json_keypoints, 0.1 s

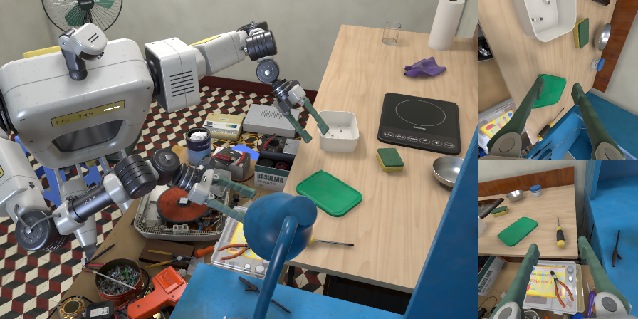R 606 288 126, 50 73 -46, 82 -57 -1, 85. L 422 638 130, 62 36 -69, 60 35 72, 60. Camera 1375 -150 988, -69 37 -62, 47 88 0
{"right": {"points": [545.7, 200.0, 181.0, 562.9, 317.5, 125.8, 649.1, 257.9, 125.2]}, "left": {"points": [346.9, 594.6, 213.4, 445.7, 651.9, 158.9, 397.8, 623.8, 101.3]}}

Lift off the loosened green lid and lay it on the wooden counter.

{"done": true}
